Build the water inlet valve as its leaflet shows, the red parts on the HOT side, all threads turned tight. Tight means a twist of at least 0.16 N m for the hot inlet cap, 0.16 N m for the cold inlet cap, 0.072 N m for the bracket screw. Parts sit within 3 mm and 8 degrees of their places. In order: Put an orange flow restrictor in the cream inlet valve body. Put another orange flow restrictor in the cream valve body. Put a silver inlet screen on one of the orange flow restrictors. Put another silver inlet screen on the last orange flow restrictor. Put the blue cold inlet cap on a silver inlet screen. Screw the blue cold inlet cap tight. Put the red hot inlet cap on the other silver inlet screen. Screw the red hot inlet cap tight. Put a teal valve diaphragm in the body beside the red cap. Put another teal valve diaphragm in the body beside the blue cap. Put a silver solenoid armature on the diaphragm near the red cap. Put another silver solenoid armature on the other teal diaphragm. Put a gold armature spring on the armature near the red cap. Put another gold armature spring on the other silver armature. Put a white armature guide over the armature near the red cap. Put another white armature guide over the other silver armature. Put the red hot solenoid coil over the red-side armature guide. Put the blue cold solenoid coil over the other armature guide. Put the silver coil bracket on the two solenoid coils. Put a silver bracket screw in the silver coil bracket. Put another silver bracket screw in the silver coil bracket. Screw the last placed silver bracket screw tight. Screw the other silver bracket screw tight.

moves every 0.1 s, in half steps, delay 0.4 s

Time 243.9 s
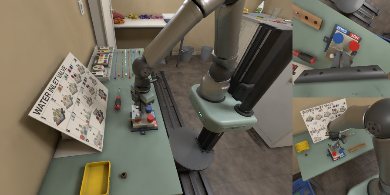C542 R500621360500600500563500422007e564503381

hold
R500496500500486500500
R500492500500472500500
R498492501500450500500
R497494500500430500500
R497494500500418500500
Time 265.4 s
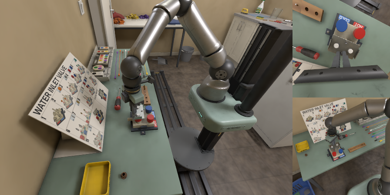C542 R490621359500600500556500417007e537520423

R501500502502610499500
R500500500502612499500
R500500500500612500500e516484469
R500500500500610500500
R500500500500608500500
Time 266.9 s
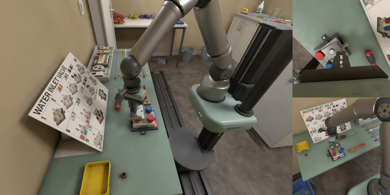C542 R490621359501600500412501548007e549508400

R500500500500610500500
R500500500500610500500
R500500500500608500500
R498500501500608500500
R498500501502610499500e506500482
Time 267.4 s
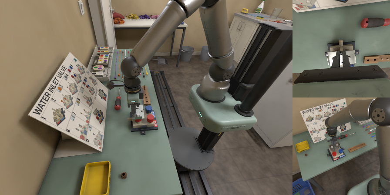C542 R490621359500600500498500600007e553506392

R498500501502610499500
R500500500500610500500
R500500500501610502500
R500500500501610502500
R500500500500608500500
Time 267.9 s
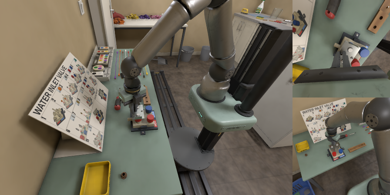C542 R490621359500600500586500552007e555506386

R501500502500608500500
R501500502500602500500
R501500502500562500500
R501500502500520500500
hold
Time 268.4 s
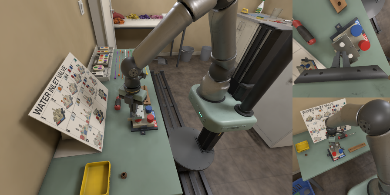C542 R490621359500600500592500460007e558506379

R500500500502500499500
hold
hold
R501500502500498500510
R501500502500500500507
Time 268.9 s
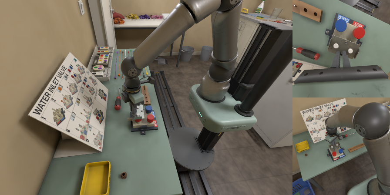C542 R490621359499600500554500416007e560507376

R500500500500500500500
hold
R500500500500492500500
R500500500500454500500
R500500500500412500500
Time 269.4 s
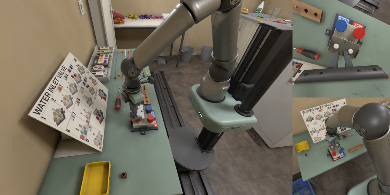C542 R490621359500600500554500416015e559507375

R500500500500392500500
R500500500500390500500
R500500500500390500500
R500500500500390500500
R500500500499390498500
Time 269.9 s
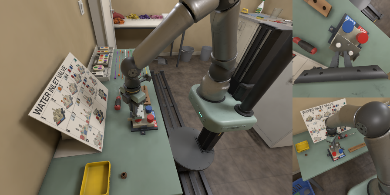C542 R490621359500600500579500439014e559507378

R500500500499390498500
R500500500500390500500
R500500500500390500500e488502530
R500500500500390500500
R498500501500390500500
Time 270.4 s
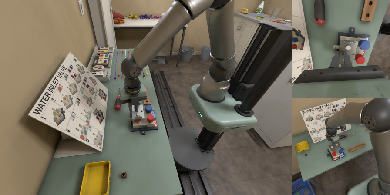C542 R490621359500600500595500530014e556506385

R500500500500390500500
R500502500500392500500
R500502500500392500500
R500500500500390500500
R500500500500390500500
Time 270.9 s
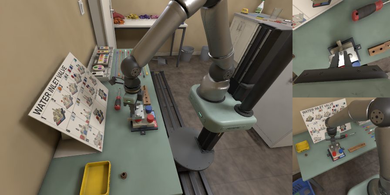C542 R490621359500600500510500599014e553506392

R500500500500390500500
R500500500500390500500
R500500500500390500500e481510534
R500500500500390500500
R500500500500392500500
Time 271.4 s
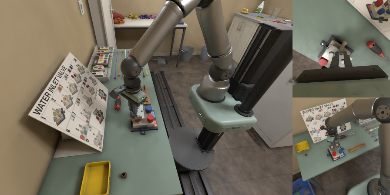C542 R490621359500600500419500558014e550508399

R502500499500390500500
R500500500500390500500
R498502501500390500500
R500500500500390500500
R500500500500390500500
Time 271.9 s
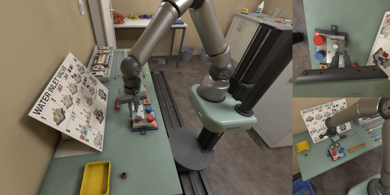C542 R490621359500600500409500458014e546510407

R500500500500390500500
R500500500500390500500e477528542
R500500500500398500500
R500502500500438500500
hold
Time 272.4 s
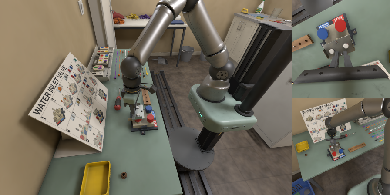C542 R490621359500600500492500400014e541515417

R500500500500498500500
hold
R500500500499500498486
hold
hold
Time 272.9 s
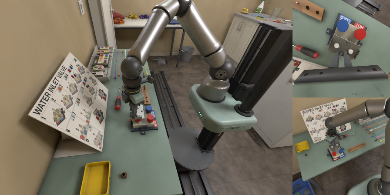C542 R490621359500600500559501419014e537520424

hold
R500500500501508502500
R500500500501548502500
R501500502500590500500
R501500502500606500500
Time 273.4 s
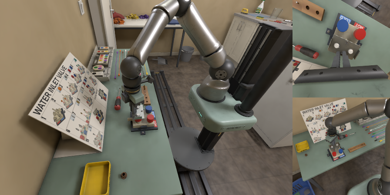C542 R490621359500600500559500419007e536520424

R501500502500610500500
R500500500502610499500
R500500500502610499500
R500500500500610500500
R500500500501608502500
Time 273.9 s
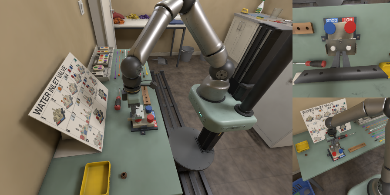C542 R490621359500600500516500401007e540516418

R500500500500610500500
R500500500500610500500
R500500500502610499500
R500500500502610499500
R500500500500610500500
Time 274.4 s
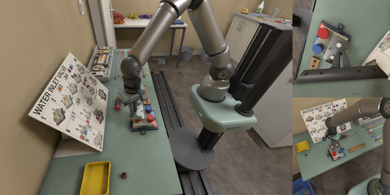C542 R490621359500600500416500446007e545510408

R500500500500610500500
R500500500500610500500e511496478
R500500500500610500500
R500500500500610500500
R500500500500610500500
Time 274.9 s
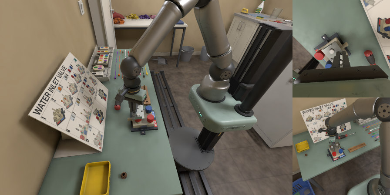C542 R490621359500600500412500547007e549508399

R500500500500610500500
R500500500500610500500
R500500500500608500500
R500500500500608500500
R500500500502610499500
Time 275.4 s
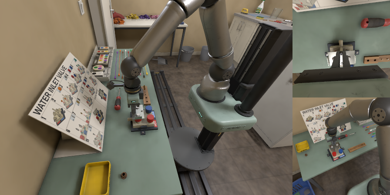C542 R490621359500600499497501600007e553506393

R498500501502612499500
R498500501500610500500
R500500500501610502500
R500500500501610502500
R500500500500610500500e508502481
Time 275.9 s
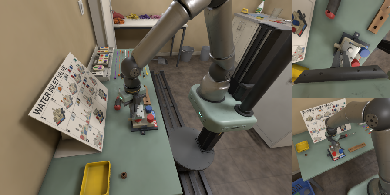C542 R490621359500600500586500552007e555506385

R500500500500610500500
R500500500500602500500
R500500500500562500500
R500500500500522500500
hold
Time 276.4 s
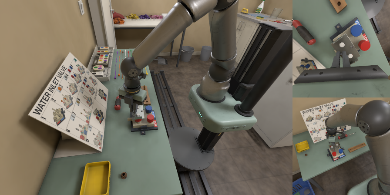C542 R490621359500600500587500450007e558507379

hold
R500500500500498500510
R500500500500498500507
hold
hold
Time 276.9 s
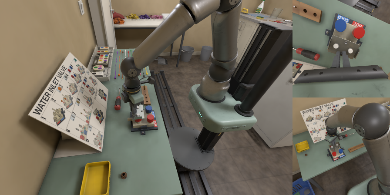C542 R490621359500600500553500415007e559507375

R500500500500492500500
R500500500500454500500
R500500500500412500500
R500500503500394500500
R500500500500390500500
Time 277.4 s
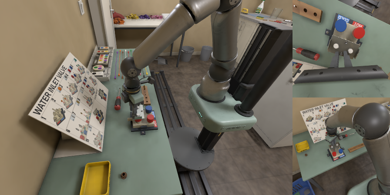C542 R490621359500600500553500415014e559507375

R500500500500390500500
R500500500500390500500
R500500500500390500500
R500500500500390500500
R500500500500392500500
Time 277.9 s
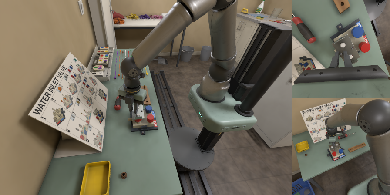C542 R490621359500600500597500477014e557506380

R500500500500392500500
R500500500500390500500
R500500500499390498500e485502533
R500500500499390498500
R498500501500390500500
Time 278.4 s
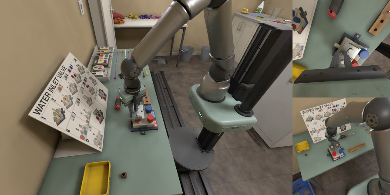C542 R490621359500600500568500573014e555506387

R500502500500390500500
R500502500500392500500
R500500500500392500500
R502498499500390500500
R500500500500390500500
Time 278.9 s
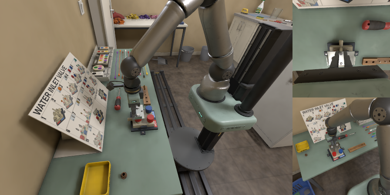C542 R490621359500600500470500595014e552507395

R500502500500390500500
R500500500500390500500
R500500500500392500500e483512537
R498500501500392500500
R498500501500390500500
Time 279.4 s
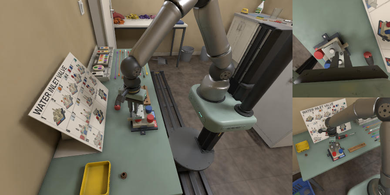C542 R490621359500600500402500521014e548508402

R502500499500390500500
R500500500500390500500
R500500500500392500500
R500502500500392500500
R500502500500390500500
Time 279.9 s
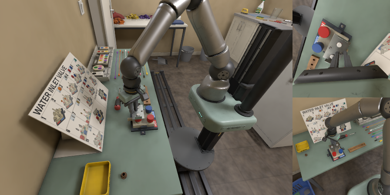C542 R489621359500600500433500426014e544512411

R500500500499398498500
R501500502499438498500
R500500500500480500500
hold
R500500500500500500500
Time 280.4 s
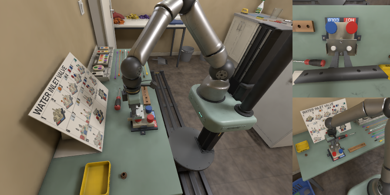C542 R489621359500600500532501405014e538518420

hold
R500500500500500500486
hold
hold
hold
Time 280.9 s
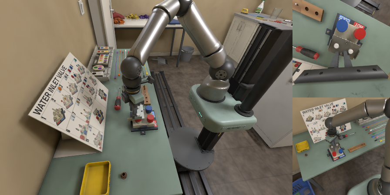C542 R490621359500600500557500418014e537520423

R500500500500508500500
R500500500500548500500e507490489
R500500500500588500500
R500500500500606500500
R500500500501610502500
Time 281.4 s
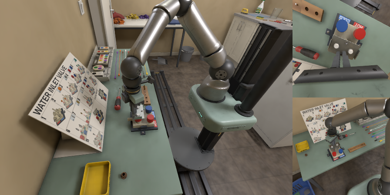C542 R490621359500600500557500418007e537520423

R498500501501610502500
R498500501500610500500
R498500501500610500500
R498500501502608499500
R498500501502608499500
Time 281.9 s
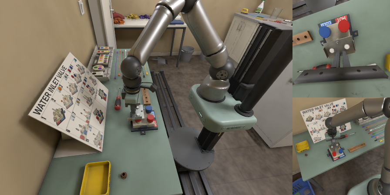C542 R490621359500600500483500402007e541514416

R498500501500610500500
R500500500501610502500
R501500502503610500500
R501500502500610500500
R501500502500610500500
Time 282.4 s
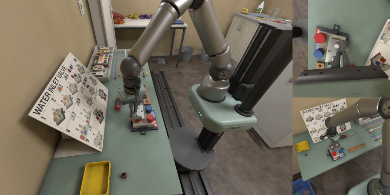C542 R490621359501600500406501466007e546510406

R501500502502608499500
R501500502502608499500e508498481
R501500502500610500500
R501500502500610500500
R501500502500610500500
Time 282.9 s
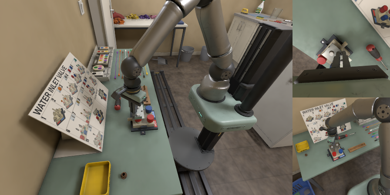C542 R490621359500600499424500565007e550507398

R500500500500610500500
R500500500500610500500
R500500500500610500500
R500500500500610500500
R500500500500610500500
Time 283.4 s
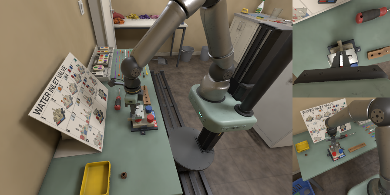C542 R490621359500600500509500600007e553506391

R500500500500610500500
R500500500500610500500
R500500500500608500500
R500500500500608500500
R500500500500610500500
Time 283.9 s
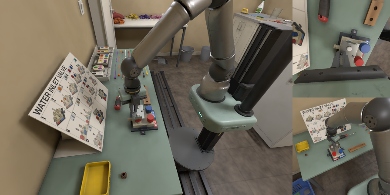C542 R490621359500600500595500532007e556506384

R500500500500602500500
R500500500500564500500
hold
hold
hold
